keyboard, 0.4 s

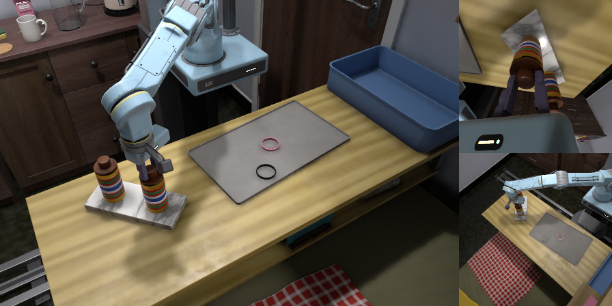R -201 628 616, 0 100 0, -54 0 -84, 28. Base. Camera 775, -1 68 74, 100 2 0

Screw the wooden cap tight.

> a5 f1 w9 e46 x7
